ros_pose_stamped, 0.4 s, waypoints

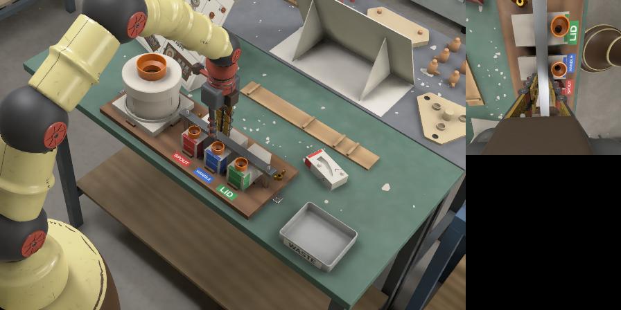R 636 121 82, 1 0 -100, -99 -14 -1, 23. Camera -153 -745 1316, 46 47 -75, 76 -65 6
pose: {position: {x: 0.6362, y: 0.1211, z: 0.0818}, orientation: {x: -0.757, y: 0.654, z: -0.002, w: 0.003}}
gripper: {position: 0.0233}

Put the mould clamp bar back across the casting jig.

pose: {position: {x: 0.6359, y: 0.1207, z: 0.0785}, orientation: {x: -0.757, y: 0.654, z: -0.002, w: 0.002}}
gripper: {position: 0.0388}
